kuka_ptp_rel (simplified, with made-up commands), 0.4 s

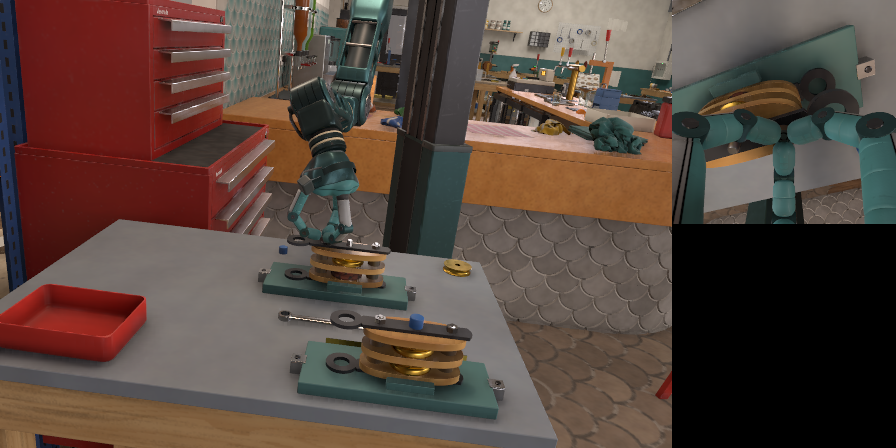R joints -59 26 78 30 -78 129, 289 444 940, 1 0 -100, 34 -94 1, 8, tips 0 -12 135, 11 6 135, -11 6 135. Torso joints 801. Base. Camera 544 1287 1277, -29 -90 -33, -96 28 10

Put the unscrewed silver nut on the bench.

PTP_REL {A1 0.76, A2 2.23, A3 -2.61, A4 3.82, A5 -5.91, A6 -9.22}
GRIP(0.5)
SET_thumb({thumb_x 0.0, thumb_y -0.7, thumb_z 1.4})
SET_index({index_x 1.9, index_y 0.9, index_z 2.4})
SET_middle({middle_x -1.9, middle_y 0.0, middle_z 2.6})
